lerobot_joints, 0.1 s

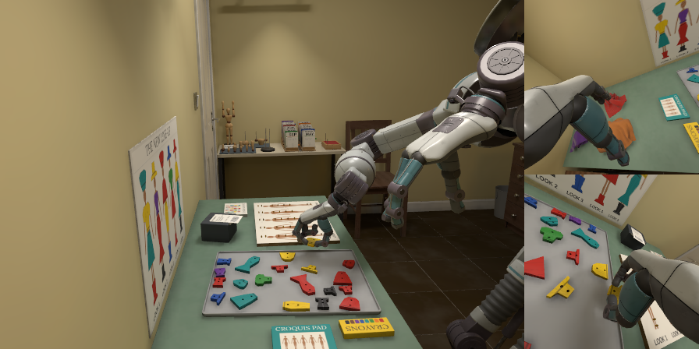R joints 78 52 -81 125 21 -93 98, 608 -195 45, 2 -3 -100, 90 -43 3, 10, tips 25 37 133, 26 80 135, 9 56 80. L joints 105 94 -59 141 71 -87 66, 498 416 403, 2 1 -100, -94 -35 -3, 119, tips 22 14 152, 30 -130 154, 6 -130 154. Torso joints 459. Base. Camera 783 1053 645, -1 -96 -26, -100 1 -2
{"right_j1.pos": 78.3, "right_j2.pos": 52.0, "right_j3.pos": -81.2, "right_j4.pos": 125.2, "right_j5.pos": 21.4, "right_j6.pos": -92.8, "right_j7.pos": 98.2, "right_grip.pos": 8, "right_thumb_x.pos": 24.6, "right_thumb_y.pos": 37.4, "right_thumb_z.pos": 133.0, "right_index_x.pos": 26.0, "right_index_y.pos": 79.9, "right_index_z.pos": 135.1, "right_middle_x.pos": 8.9, "right_middle_y.pos": 55.6, "right_middle_z.pos": 80.3, "left_j1.pos": 104.7, "left_j2.pos": 94.4, "left_j3.pos": -59.4, "left_j4.pos": 140.6, "left_j5.pos": 70.7, "left_j6.pos": -86.5, "left_j7.pos": 65.8, "left_grip.pos": 100, "left_thumb_x.pos": 21.6, "left_thumb_y.pos": 13.6, "left_thumb_z.pos": 151.9, "left_index_x.pos": 29.9, "left_index_y.pos": -129.7, "left_index_z.pos": 153.6, "left_middle_x.pos": 5.8, "left_middle_y.pos": -130.2, "left_middle_z.pos": 154.5, "t1.pos": 458.8, "forward.pos": 0.0, "left.pos": 0.0, "turn_left.pos": 0.0}

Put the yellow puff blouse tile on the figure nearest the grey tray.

{"right_j1.pos": 80.2, "right_j2.pos": 58.9, "right_j3.pos": -82.3, "right_j4.pos": 124.9, "right_j5.pos": 23.7, "right_j6.pos": -75.5, "right_j7.pos": 83.6, "right_grip.pos": 0, "right_thumb_x.pos": 25.0, "right_thumb_y.pos": 39.5, "right_thumb_z.pos": 132.5, "right_index_x.pos": 27.0, "right_index_y.pos": 75.9, "right_index_z.pos": 133.1, "right_middle_x.pos": 8.9, "right_middle_y.pos": 55.6, "right_middle_z.pos": 79.3, "left_j1.pos": 104.5, "left_j2.pos": 94.4, "left_j3.pos": -59.5, "left_j4.pos": 140.6, "left_j5.pos": 70.5, "left_j6.pos": -86.4, "left_j7.pos": 65.8, "left_grip.pos": 100, "left_thumb_x.pos": 21.6, "left_thumb_y.pos": 13.6, "left_thumb_z.pos": 151.9, "left_index_x.pos": 29.9, "left_index_y.pos": -129.7, "left_index_z.pos": 153.6, "left_middle_x.pos": 5.8, "left_middle_y.pos": -130.2, "left_middle_z.pos": 154.5, "t1.pos": 459.8, "forward.pos": 0.0, "left.pos": 0.1, "turn_left.pos": 0.0}
